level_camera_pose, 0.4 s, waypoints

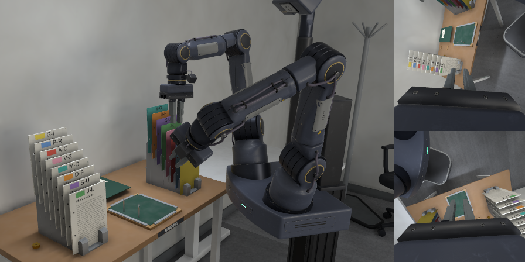R -57 321 1287, 2 99 -10, -76 -5 -65, 18. L -43 375 1033, -42 68 60, 66 69 -32, 18. Base. Camera 746, 1 27 96, 100 -4 0
R486580572502599490424495435018 L489594508458568560566569468018 B500500500

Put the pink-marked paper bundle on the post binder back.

R476588576498599487404495474018 L480601515444553564564576493018
